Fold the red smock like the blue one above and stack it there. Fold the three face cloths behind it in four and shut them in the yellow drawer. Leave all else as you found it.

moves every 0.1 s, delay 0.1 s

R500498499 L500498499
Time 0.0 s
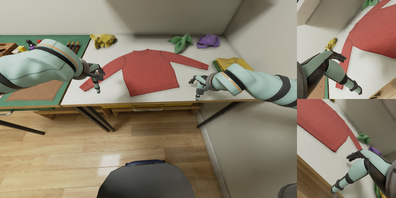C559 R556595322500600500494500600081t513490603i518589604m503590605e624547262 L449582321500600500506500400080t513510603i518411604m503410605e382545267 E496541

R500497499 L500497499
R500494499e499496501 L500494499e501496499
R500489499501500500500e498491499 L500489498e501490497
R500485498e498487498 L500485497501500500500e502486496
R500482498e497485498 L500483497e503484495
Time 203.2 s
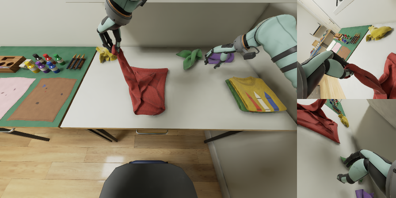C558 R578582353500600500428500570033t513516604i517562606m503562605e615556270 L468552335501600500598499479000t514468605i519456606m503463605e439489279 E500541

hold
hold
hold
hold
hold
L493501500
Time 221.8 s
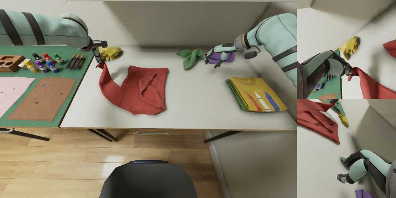C558 R578582352500600500428500570033t513516604i517562606m503562605e616556269 L437581360500600500530500405000t514466606i518457606m504466601e399514280 E500541

L522485496500501500500
L522485496500502500500
L522485496
L523485496500501499500
L522485496500501500500
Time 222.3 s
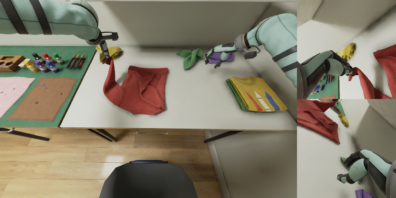C558 R578582352500600500428500570033t513516604i517562606m503562605e616556269 L450573358500600500528500404000t514466606i518457606m504466601e405510282 E500541

L522486495500501500500
L523487496500502500500
L523489496e518493505
L524491496500502500500
L525493497500503499500
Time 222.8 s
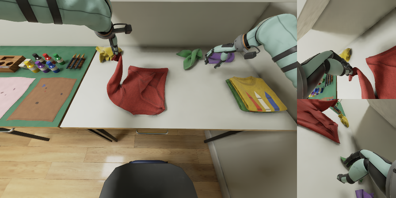C558 R578582353500600500428500570033t513516604i517562606m503562605e616556270 L465567356499600500524500403000t514466606i518457606m504466601e415505285 E500541

L525496497500503499500
L525497498500503500500
L525498498500503500500
L526499497500503500500
L526499497501503499500
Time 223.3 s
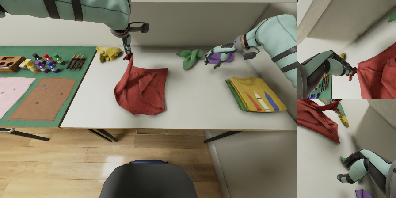C558 R578582352500600500428500570033t513516604i517562606m503562605e616556270 L478566355500600499519499402000t514466606i518457606m504466601e422505287 E500541

L525501498501503499500
L523504498500503500500
L523506498500503500500
L523508498501503500500
L522511498501503499500
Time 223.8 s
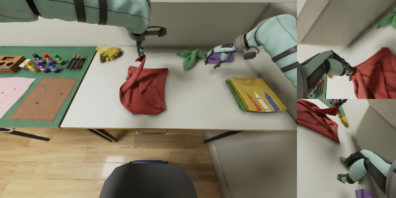C558 R578582352500600500428500570033t513516604i517562606m503562605e616556270 L492569355500600500514500401000t514466606i518457606m504466601e433507290 E500541

L521512498500502499500
L521512499500502500500
L522512499500503500500e522511505
L521512498501503499500
L520511498501502499500
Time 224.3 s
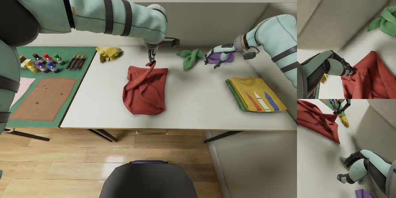C558 R578582352500600500428500570033t513516604i517562606m503562605e615556270 L505576355500600499509499400000t514466606i518457606m504466601e443512293 E500541

L519511498500502500500
L516510498500502500500
L513508498501502499500
L507503499
hold
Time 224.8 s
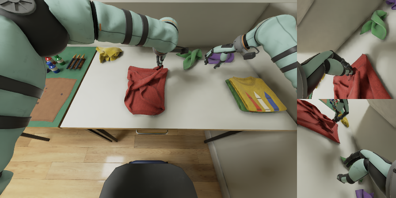C558 R578582352500600500428500570033t513516604i517562606m503562605e615556270 L514582354500600500506500400000t514466606i518457606m504466601e452517294 E500541

L499498498500500500500
hold
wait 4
L497498499
L490495499
L483492499
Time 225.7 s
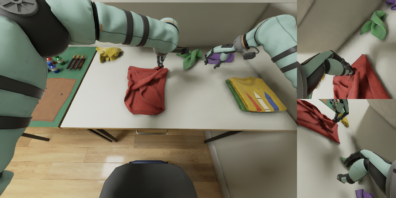C558 R578582353500600500428500570033t513516604i517562606m503562605e615556270 L513582354500600500506500400000t514466606i518456606m504466601e450517294 E500541

L477489499
L473487499
L470486499
L469486499
L468486500e476492495
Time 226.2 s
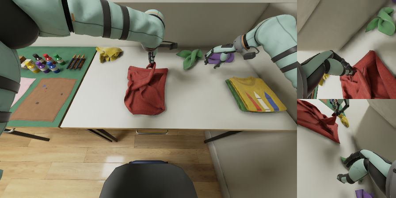C558 R578582353500600500428500570033t513516604i517562606m503562605e615556270 L502577355500600500505500400000t514466606i518456606m504466601e440512294 E500541

L468487500
L468488499
L468489499
L467493499499501501500
L467497500
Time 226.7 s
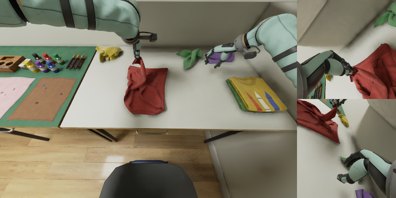C558 R578582352500600500428500570033t513516604i517562606m503562605e616556269 L484570355500600500505500400000t514466606i518456606m504466601e425508289 E500541

L467501500500501500500
L467502500500502500500
L466502500
L466503499500501500500
L466503500500501500500e478505490
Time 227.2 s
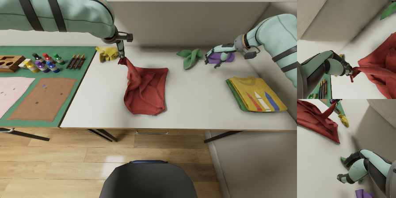C558 R578582352500600500428500570033t513516604i517562606m503562605e616556269 L466571355500600500503500400000t514466606i518456606m504466601e410510285 E500541

L466503500e481505491
L467504500500501500500e482506491
L468506500e482510492
L469509500500502500500e482512492
L469511500500503501500e485511493
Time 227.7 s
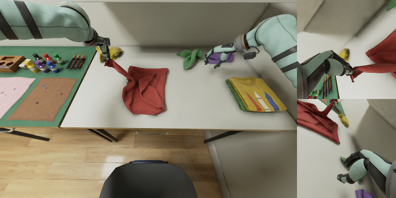C558 R578582352500600500428500570033t513516604i517562606m503562605e616556270 L448574356500600500501500400000t514466606i518456606m504466601e398513279 E500541

L470513501500503500500e487511494
L471515501500502500500
L471515501500502500500
L472516501500503500500
L473516502500503500500
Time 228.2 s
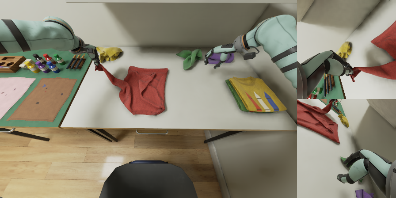C558 R578582353500600500428500570033t513516604i517562606m503562605e616556270 L431583357500600500496500400000t514466606i518456606m504466601e389519274 E500541

L474516502500503500500
L478518504500503500500
L483520506501504500500
L490521508501505500500
L495521510500506500500
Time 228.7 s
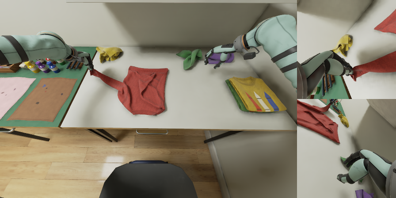C558 R578582353500600500428500570033t513516604i517562606m503562605e616556270 L419594360500600500489500401000t514466606i518456606m504466601e385526273 E500541

L498519510500506500500
L501516509501504500500
L501508505
L500501500
hold
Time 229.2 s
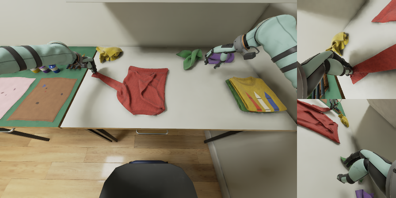C558 R578582352500600500428500570033t513516604i517562606m503562605e616556270 L417604365500600500481500402000t514466606i518456606m504467601e388533277 E500541

hold
hold
hold
hold
L501498498
hold
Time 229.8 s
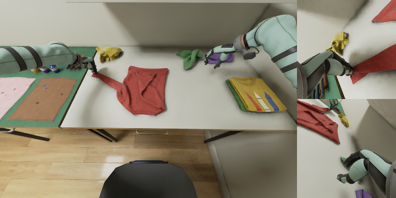C558 R578582353500600500428500570033t513516604i517562606m503562605e616556270 L418604365500600500481500402000t514466606i518456606m504467601e388533278 E500541

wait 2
Lt504460475i496527484m500503498
Lt501481490i499508495m499489502
Lt499511499i499487500m499478504
Lt498523499i499480500m499474504
Lt498527499i498478498m500476503
Lt499518500i499485499m500483501
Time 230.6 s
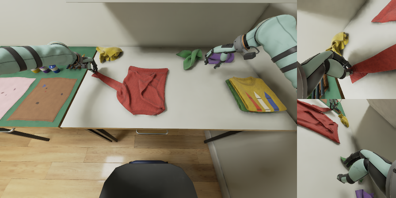C558 R578582353500600500428500570033t513516604i517562606m503562605e616556270 L418604365500600500481500402010t514471604i518447606m503449604e388533277 E500541

Lt500506499i500495499m500492500
Lt500500501
Lt500499500
Lm500501500
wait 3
L501495498500503500500
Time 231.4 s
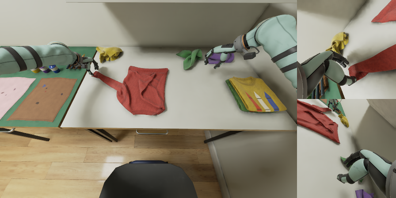C558 R578582353500600500428500570033t513516604i517562606m503562605e616556270 L418604365500600500481500402040t513487604i518434605m503435605e388533277 E500541

L501491498500506500500
L500490497500507500500
L500490497500507500500
L500490497500507500500e501499501
L501491498500506500500
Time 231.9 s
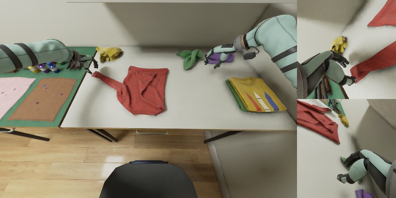C558 R578582353500600500428500570033t513516604i517562606m503562605e616556270 L418600365500600500470500405040t513487604i518434605m503435605e387533276 E500541

L501493498500504500500
L500497498
hold
hold
L500504499
L500509499500499500500
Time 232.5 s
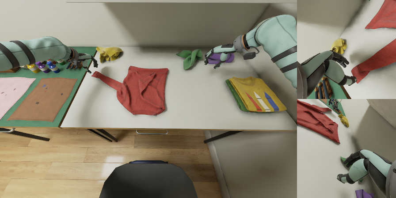C558 R578582353500600500428500570033t513516604i517562606m503562605e616556270 L418598364500600500465500406040t513487604i518434605m503435605e386532276 E500541

L500510498
L500510498
L500510498
L500509498
L500505498
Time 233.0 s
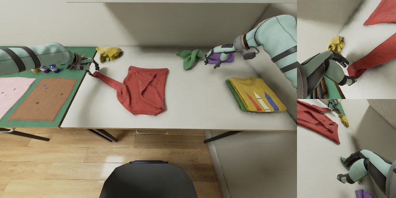C558 R578582353500600500428500570033t513516604i517562606m503562605e616556270 L418605364500600500466500406040t513487604i518434605m503435605e387535277 E500541

hold
hold
L500498499
hold
L500500499
L500501499
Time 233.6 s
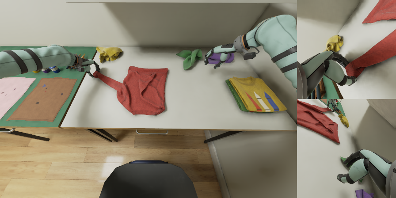C558 R578582353500600500428500570033t513516604i517562606m503562605e616556270 L418606364500600500466500406040t513487604i518434605m503435605e387536277 E500541

L501501499
L501501498
L500502498
L500503498
Li500501501
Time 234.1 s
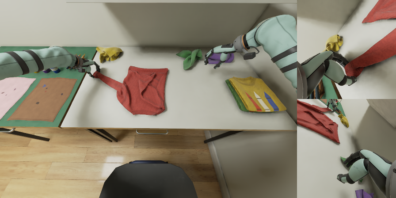C558 R578582353500600500428500570033t513516604i517562606m503562605e616556270 L418607364500600500466500406040t512487604i518434605m503435605e387537278 E500541

Lt500500501
hold
L499503499
Lt501500500
hold
Lt500497500i500504500m500502500
Lt500495500i500506500m500505500
L499502498
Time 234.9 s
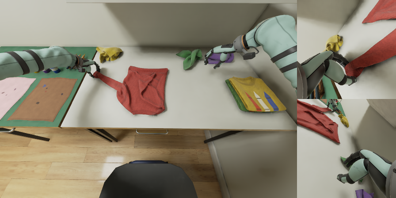C558 R578582353500600500428500570033t513516604i517562606m503562605e615556270 L418607365500600500466500406039t512487605i518435606m503435605e387537278 E500541

Lt500494499i500507499m500505500
Lt500495499i500508499m500505500
Lt500495500
Lm500504500
Lt500497500i500505500m500505500
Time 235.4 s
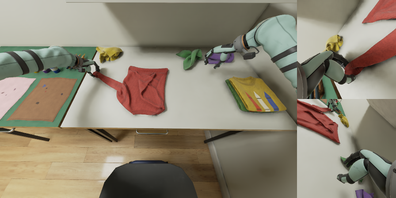C558 R578582353500600500428500570033t513516604i517562606m503562605e616556270 L418607364500600500466500406026t513481604i518442605m503443605e387537278 E500541

Lt500496500i500504500
Lt500496500i500504500m500505500
L500503499t500495500i500505500m500505500
Lt500495500i500505500m500505500
Lt500494500i500505500m500505500
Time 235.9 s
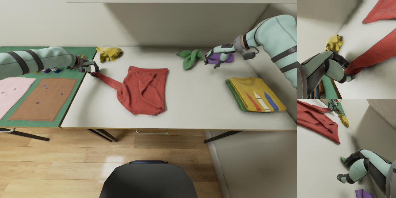C558 R578582353500600500428500570033t513516604i517562606m503562605e616556270 L418607364500600500466500406018t512479605i518447605m503449605e387537278 E500541

Lt500493500i500505500m500505500
L499502500t500493499i500505500m500505500
Lt501491499i500506500m500505500
Lt500491499i500506500m500505500
L500503499i500506499m500505500
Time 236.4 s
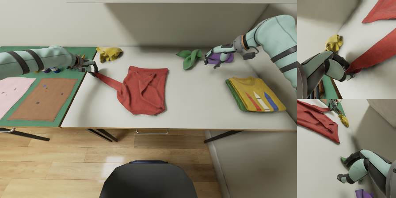C558 R578582353500600500428500570033t513516604i517562606m503562605e615556270 L418607365500600499466499406008t512475605i518454606m503456605e387537278 E500541

Lt500492499i500507498m500505499
L499502499t500491499m500504499
Lt502480493i499511495m501506496
L499503499t505465483i497522489m502512493
Lt507454470i495529481m502517489
L500502499t507455471i495528482
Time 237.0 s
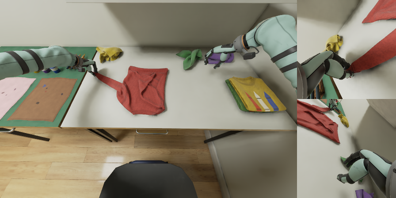C558 R578582353500600500428500570033t513516604i517562606m503562605e616556270 L418607365500600500466500406000t513471605i518459605m503460606e387537278 E500541

hold
Li496528482
hold
hold
Li496528481
hold
hold
L500503499
hold
hold
L499502499
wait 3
L502492498
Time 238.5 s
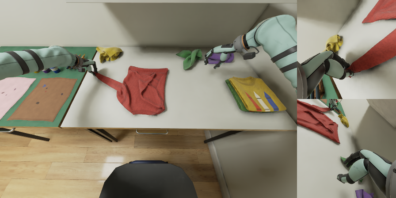C558 R578582353500600500428500570033t513516604i517562606m503562605e616556270 L418607365500600500466500406000t513471605i518459605m503460606e387537278 E500541

L506485496
L509478494
L509473493
L511470492
L513470491
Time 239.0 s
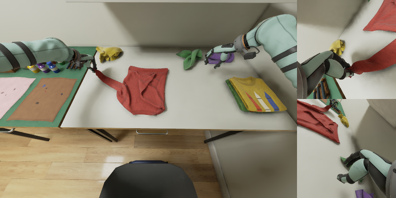C558 R578582353500600500428500570033t513516604i517562606m503562605e616556270 L422595362500600500466500406000t513471605i518459605m504460606e386530275 E500541

L514471490
L515471490
L516472490500499500500e503485499
L517472489e505485499
L518473489500501500500e505487500
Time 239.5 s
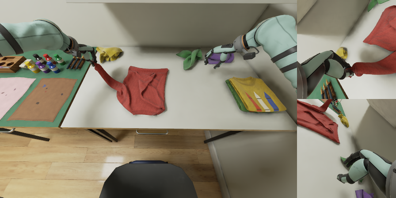C558 R578582353500600500428500570033t513516604i517562606m503562605e616556270 L430582357500600501467500406000t513471605i518459605m504460606e386523272 E500541

L519475490
L521475492500502500500
L523477492499503500500
L524478491499503500500
L525479492500502500500
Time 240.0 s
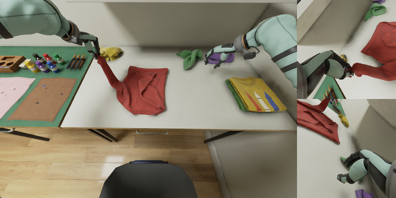C558 R578582353500600500428500570033t513516604i517562606m503562605e616556270 L442568352499600500463500407000t513471605i518459605m504460606e388516272 E500541

L525478492500502500500
L525478492500503499500
L524480493500503499500
L521481493500503500500
L519483494
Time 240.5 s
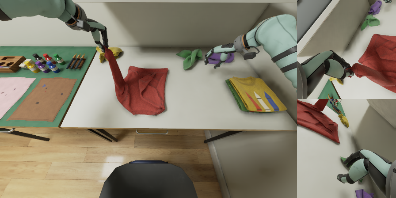C558 R578582353500600500428500570033t513516604i517562606m503562605e616556270 L455557349500600500459500409000t513471605i518459605m504460606e393511274 E500541

L515486495500501500500
L508491496
L502496498
hold
hold
hold
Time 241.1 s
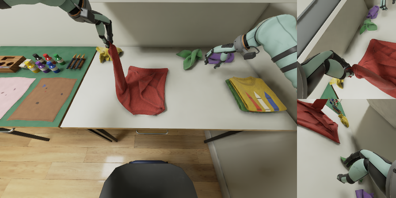C558 R578582353500600500428500570033t513516604i517562606m503562605e616556270 L461553347500600500458500409000t513471605i518459605m504460606e396508275 E500541

hold
L499499499
L498499499
hold
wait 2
L504495497500501500500
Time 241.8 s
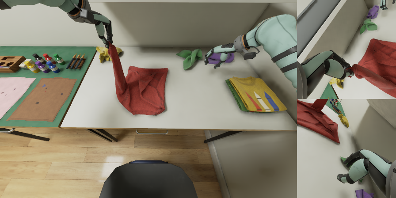C558 R578582353500600500428500570033t513516604i517562606m503562605e616556270 L461553347500600500458500409000t513471605i518459605m504460606e396508275 E500541

L508491496
L511488496500502500500m502516490
L513487495
L514486495500502500500e511491503
L515485495500502499500e511492503
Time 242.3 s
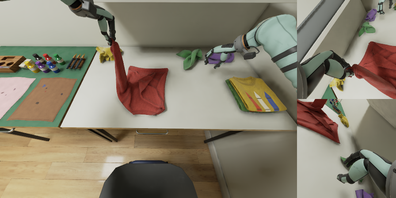C558 R578582353500600500428500570033t513516604i517562606m503562605e616556270 L466548346499600500455499411000t513471605i518459605m503462605e400505276 E500541

L515485494501502499500
L513487495
L511488496500501500500
L509491496500502500500
L505494497
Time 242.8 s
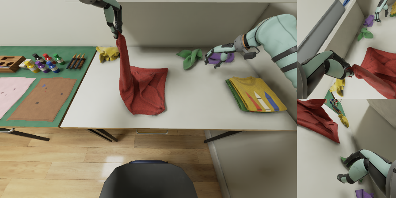C558 R578582352500600500428500570033t513516604i517562606m503562605e616556270 L473541344500600500452500412000t513471605i518459605m503462605e404502277 E500541

hold
hold
hold
hold
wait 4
L506497499
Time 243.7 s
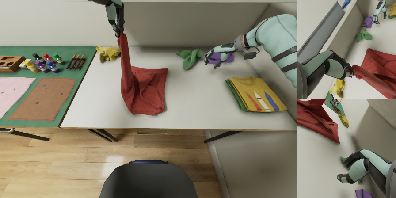C558 R578582352500600500428500570033t513516604i517562606m503562605e616556270 L474541343500600500452500413000t513471605i518459605m503462605e404502277 E500541

L514497499500501500500
L519497499500502500500
L521497499500503500500
L523496499500503500500
L524496499500503500500
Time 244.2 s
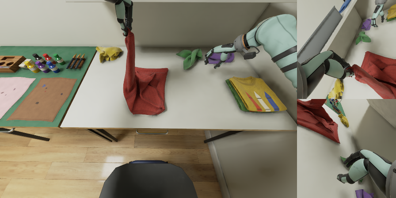C558 R578582352500600500428500570033t513516604i517562606m503562605e616556270 L482540344500600500449500414000t514471605i518459605m503462605e410501280 E500541

L524497498500503500500
L524499499500504500500
L523502500501504499500
L522504500501503499500
L522506500500503500500e519503507
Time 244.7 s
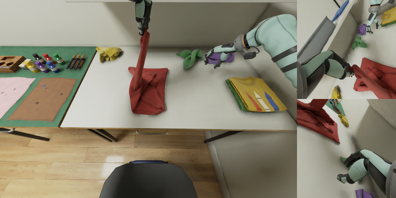C558 R578582352500600500428500570033t513516604i517562606m503562605e616556270 L496540344500600500443500418000t514471605i518459605m503462605e420501284 E500541

L522508499500503500500
L522508500501503499500
L522509500501504499500
L521510500500504500500
L520511500500503500500
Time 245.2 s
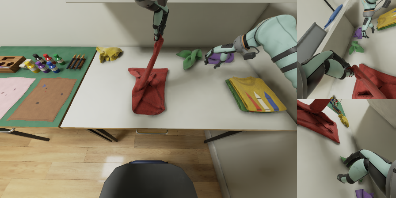C558 R578582353500600500428500570033t513516604i517562606m503562605e615556270 L509545345500600500438500421000t514471605i518459605m503462605e430503288 E500541

L520512500500502499500
L519514500501502499500
L518515500501502500500
L517516500500502500500
L515515501500502499500
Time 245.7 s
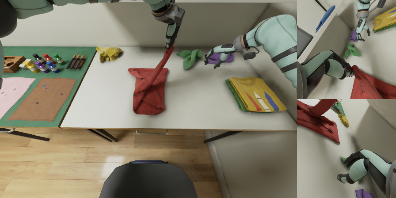C558 R578582353500600500428500570033t513516604i517562606m503562605e615556270 L521553345499600500435499424000t514471605i518459605m503463605e440508292 E500541

L514514501501502499500
L513512500
L510510499500501500500
L505505498
hold
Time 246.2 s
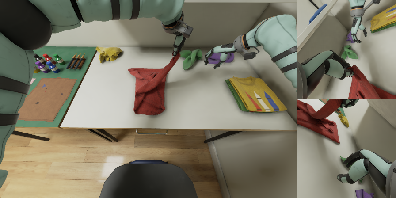C558 R578582352500600500428500570033t513516604i517562606m503562605e615556270 L529562346500600499432499426000t514471605i518458605m503463605e447514294 E500541

hold
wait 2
L499498499
hold
L498498499
hold
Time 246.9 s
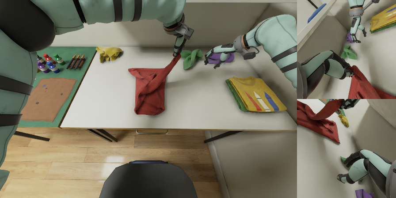C558 R578582353500600500428500570033t513516604i517562606m503562605e615556270 L529562346500600500432500426000t514471605i518458605m503463605e448514294 E500541

hold
hold
L497505498e500503501
L496513497501501500500e498505502
L494517496501502500500e494508503
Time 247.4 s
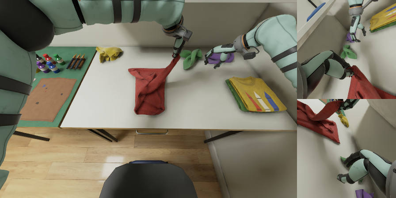C558 R578582352500600500428500570033t513516604i517562606m503562605e615556270 L528565346500600500432500427000t514471605i518458605m503463605e447514294 E500541

L491519496500503499500e492511505
L488520497
L484519498500502500500
L481516500500502500500
L479512503500502500500
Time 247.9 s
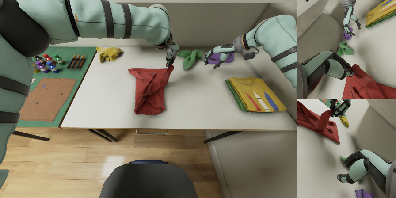C558 R578582353500600500428500570033t513516604i517562606m503562605e615556270 L523575345500600500429501429000t514471605i518458605m503463605e441518296 E500541

L476509505
L475506507500501500500
L475505509500501500500
L476505510
L478507512500502501500
